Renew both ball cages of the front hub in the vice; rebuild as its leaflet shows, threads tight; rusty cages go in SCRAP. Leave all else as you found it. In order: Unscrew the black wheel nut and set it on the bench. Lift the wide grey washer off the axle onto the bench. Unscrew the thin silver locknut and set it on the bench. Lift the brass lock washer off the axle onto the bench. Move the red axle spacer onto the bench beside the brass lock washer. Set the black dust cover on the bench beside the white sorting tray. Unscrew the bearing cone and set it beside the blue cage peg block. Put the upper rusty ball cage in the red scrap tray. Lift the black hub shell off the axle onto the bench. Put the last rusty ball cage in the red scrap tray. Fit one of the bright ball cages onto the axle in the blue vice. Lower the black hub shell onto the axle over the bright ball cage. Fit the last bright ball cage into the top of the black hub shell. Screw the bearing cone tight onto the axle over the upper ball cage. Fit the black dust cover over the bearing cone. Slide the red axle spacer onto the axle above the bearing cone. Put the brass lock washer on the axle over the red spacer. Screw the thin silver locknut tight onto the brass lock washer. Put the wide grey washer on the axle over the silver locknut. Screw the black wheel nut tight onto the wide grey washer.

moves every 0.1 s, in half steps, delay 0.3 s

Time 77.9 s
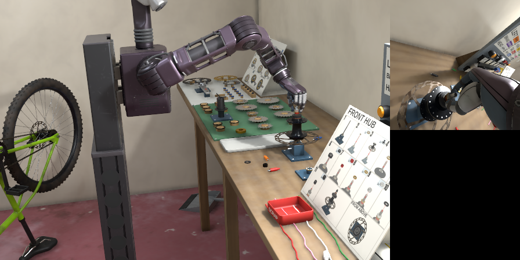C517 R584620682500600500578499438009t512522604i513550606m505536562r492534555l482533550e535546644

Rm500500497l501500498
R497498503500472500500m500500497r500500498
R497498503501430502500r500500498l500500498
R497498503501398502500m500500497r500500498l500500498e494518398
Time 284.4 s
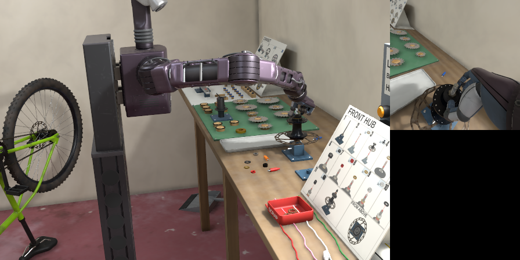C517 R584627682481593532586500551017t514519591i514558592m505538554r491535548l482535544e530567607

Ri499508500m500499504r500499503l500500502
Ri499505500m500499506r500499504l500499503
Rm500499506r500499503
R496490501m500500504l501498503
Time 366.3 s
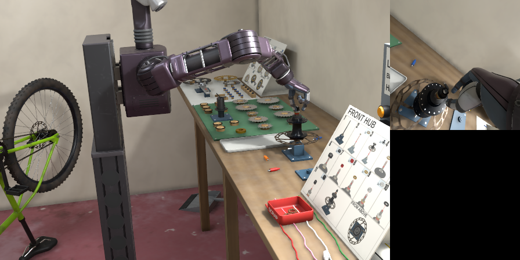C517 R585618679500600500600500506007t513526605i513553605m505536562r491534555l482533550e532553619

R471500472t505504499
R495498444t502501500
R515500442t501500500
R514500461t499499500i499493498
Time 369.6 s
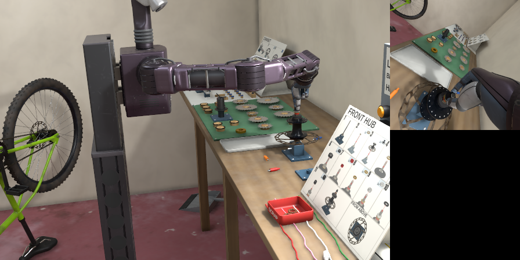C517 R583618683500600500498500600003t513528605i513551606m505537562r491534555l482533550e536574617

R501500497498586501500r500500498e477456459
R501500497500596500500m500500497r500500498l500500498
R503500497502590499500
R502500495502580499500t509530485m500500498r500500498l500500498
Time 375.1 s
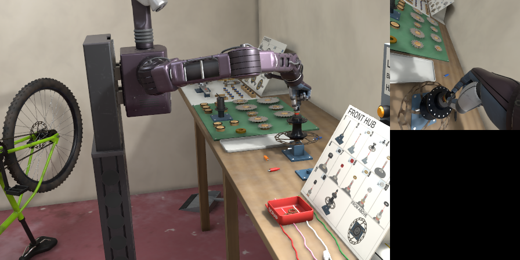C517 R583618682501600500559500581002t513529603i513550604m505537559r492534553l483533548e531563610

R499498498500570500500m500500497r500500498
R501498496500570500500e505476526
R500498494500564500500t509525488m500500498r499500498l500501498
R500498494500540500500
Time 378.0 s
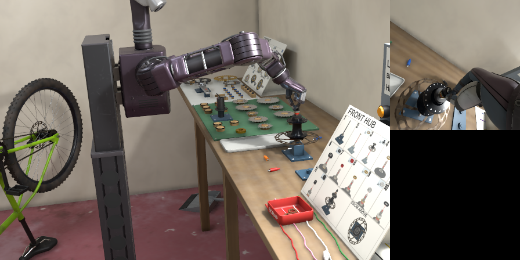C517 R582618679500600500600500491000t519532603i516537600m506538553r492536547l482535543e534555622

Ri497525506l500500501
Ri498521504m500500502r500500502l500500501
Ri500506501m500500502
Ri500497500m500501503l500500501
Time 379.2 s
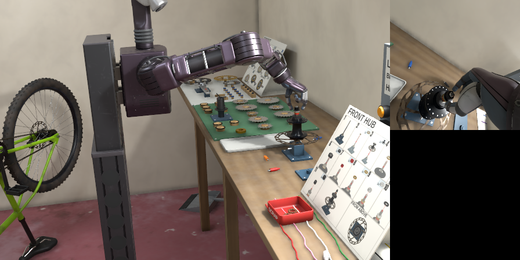C517 R583618682500600500600500492015t513520604i513559605m506537562r492534556l482533550e534555623

R497498503500400500500t501511497i502489497m500500499r500500499l500500499
R499498503502406499500t500498501i500503501m500500501r500500501l500500501
R499498504502410499500l501500500
R499498503502408499500i499505501e509570490
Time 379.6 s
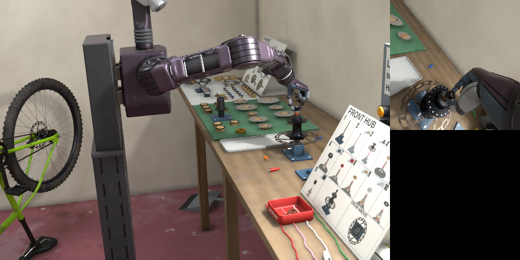C517 R583618682499600499589501546010t513523604i513555605m505537562r491534555l482533550e532556615

R499500503502404499500i499502500
R498502501500402500500t500506500i500496500
R497500503502430499500i500495500
R495498504502468499500t500506500i500495500
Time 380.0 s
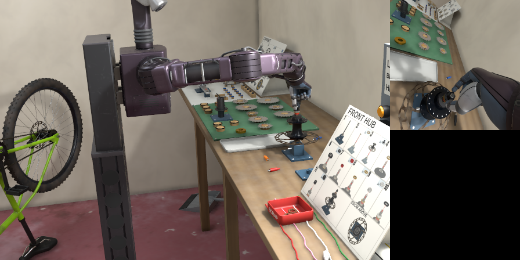C517 R583618682500600500543501590013t513522605i513557605m506537563r492534556l482533550e532566611

Rt500505500i500495500
Rt500501500i500495500
Rt501506498i501494498m500500499r500500499
Rt502517493i503483493m500500497r500500498l500500498
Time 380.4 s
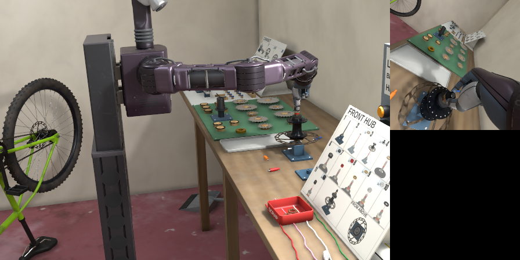C517 R583618682500600501503499600006t512527605i513553605m506537563r492534556l483533550e535574616

Rt504529486i506473486r500500497
R498498501499504498500t504531484i506471484m500500497
R498498501499526498500i506471484m500500497r500500498l501500498
R500498500500550500500r500500498
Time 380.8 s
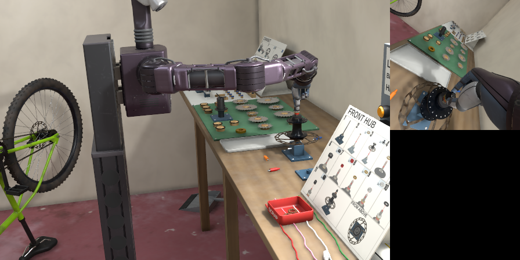C517 R583618682500600500503500600003t513529604i513551605m506537561r492534555l482533549e535574616

R500498500500566500500m500500497r500500498l501500498
R502498499500568500500r500500498l500500498
R504498499500570500500
R505500496500566500500t510530485m500500498r500500498l500500498
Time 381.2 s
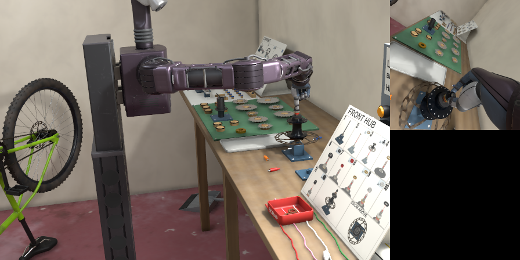C517 R583618682500600500526500597002t510530604i514551605m506537558r492533552l483533547e534572613

R505498496499546498500
Rt514530485m500500498r500501498l500501499
hold
Rt517530484i504474485m500501498l500501499
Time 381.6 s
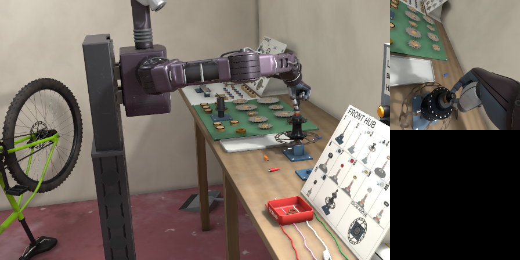C517 R583618683500600501566500575000t505530603i515549605m506537555r492533550l482533545e531566610

hold
R504498494500494500500t510518494i501485494
R504498494498480501500t501502500i500498500m500499501l500500501
R504498492497468499500t500498500i500502500e499506498
R504500494497462499500t499496500i500503500
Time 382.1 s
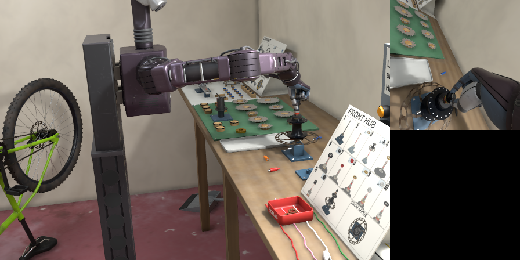C517 R583618683500600501569500572001t505530603i515548604m506538553r492534548l482534543e531565610

R502494495500470500500t501489499i500508499m500500502r500500502l500500501
R500482500t504478500i499521499m500500505l500499503
R496464501500504500500t505476501i498530498r500501504
R490452501499514498500t505483501i498519500m500500505r500500503l500500503
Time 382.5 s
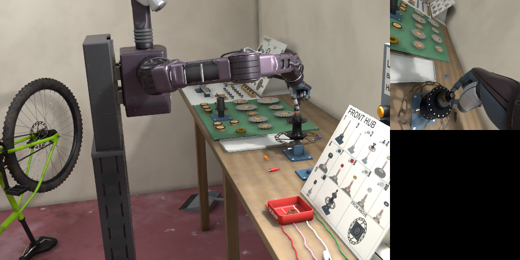C517 R584618682500600500554500584004t505528604i515554606m506537554r492534548l482534544e531567610

R480454492500522500500i499505500m500500504r499500503l500500502
R465464480500526500500t502497500
R447474466500534500500t502499500r500500502l500500501e462464454
R431476454500542500500l500500501
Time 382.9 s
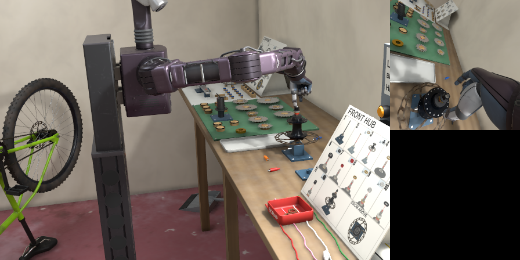C517 R583612681500600500553500585041t510505604i513580605m506537559r492535552l482533547e531565609

R421476450500548500500
R418478448498550501500i499499500r500500501
R424480453499544503500l501500501
R437482461499532503500
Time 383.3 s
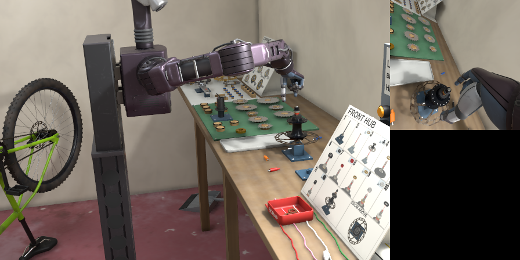C517 R574606675501600500571499570042t512502604i513577605m506537562r492534554l482533549e524558600

R451486471499522503500
R465490480498514501500
R479494488
hold
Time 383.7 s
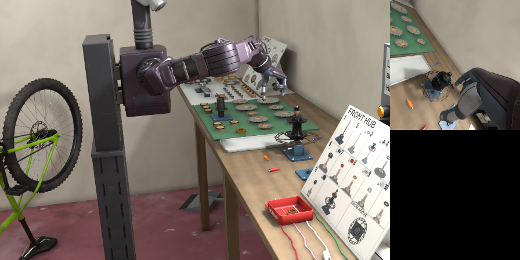C517 R559602665501600500589499546042t513502604i512576605m506537562r492534555l482533550e514556590

hold
R499500503501500502500
hold
R499500503
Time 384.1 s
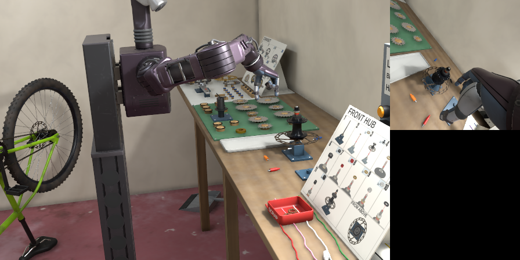C517 R554601661501600500592499540042t513502604i512576605m506537562r492534555l482533550e511556588

hold
hold
hold
hold
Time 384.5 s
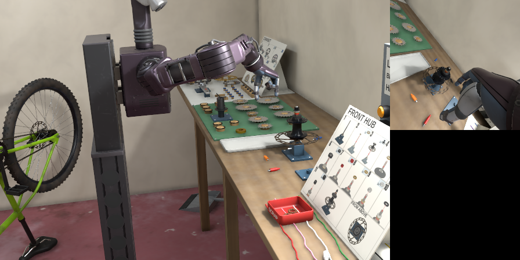C517 R554601662500600500592500540042t513502604i512576605m506537562r492534555l482533550e511556588

hold
hold
hold
hold
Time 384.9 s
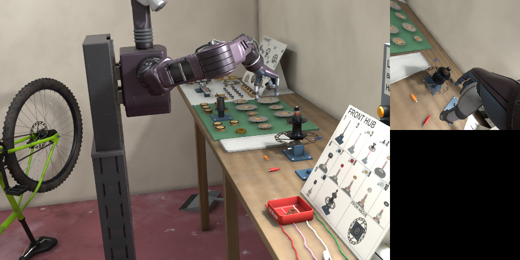C517 R554601662500600500592500540042t513502604i512576605m506537562r492534555l482533550e511556588

hold
hold
hold
hold
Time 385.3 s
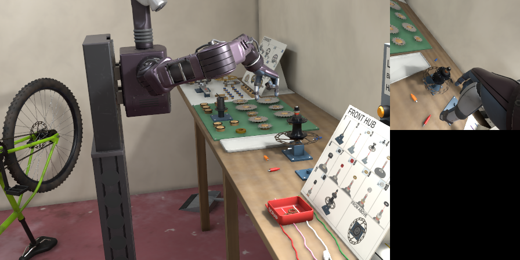C517 R554601662500600500592500540042t513502604i512576605m506537562r492534555l482533550e511556588

done
